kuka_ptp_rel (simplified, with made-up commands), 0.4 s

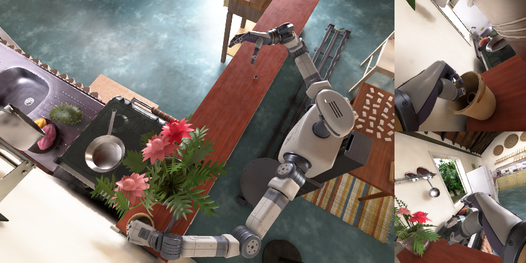R joints 89 47 -39 111 -99 53 -99, 503 -74 346, 13 94 -33, 92 1 39, 96, tips 15 -12 123, 21 106 124, 4 106 125, -13 107 122, -28 104 102. L joints 35 81 2 64 82 -59 -23, 527 749 87, 40 15 -91, -90 -13 -42, 1, tips 15 -35 124, 16 -58 125, 6 -43 73, -10 -40 65, -21 -39 59. Torso joints 696. Base. Camera 293 646 1133, 21 -35 -91, -85 -52 0

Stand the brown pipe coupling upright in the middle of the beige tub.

R: PTP_REL {A1 0.00, A2 0.04, A3 0.02, A4 0.09, A5 -0.01, A6 0.01, A7 0.06}
L: PTP_REL {A1 -2.87, A2 1.06, A3 1.13, A4 0.32, A5 2.11, A6 1.69, A7 0.89}
L: GRIP(1.0)
L: SET_middle({middle_x 0.0, middle_y -0.2, middle_z 1.2})
